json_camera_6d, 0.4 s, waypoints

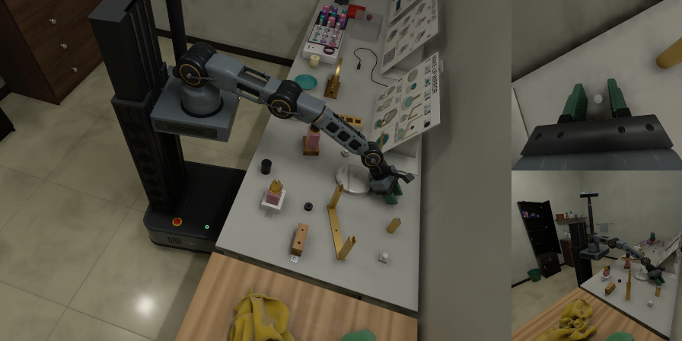R 485 92 1182, 54 77 34, -58 64 -50, 36. Base. Camera 1777, 5 -60 -80
{"arm": {"position": [0.485, 0.092, 1.182], "rotation": [0.606, -0.074, -0.792, -0.583, 0.637, -0.505], "gripper": 0.036}, "base": [0.000, 0.000, 0.000]}

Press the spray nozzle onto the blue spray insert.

{"arm": {"position": [0.484, 0.094, 1.185], "rotation": [0.603, -0.076, -0.794, -0.584, 0.636, -0.504], "gripper": 0.000}, "base": [0.000, 0.000, 0.000]}
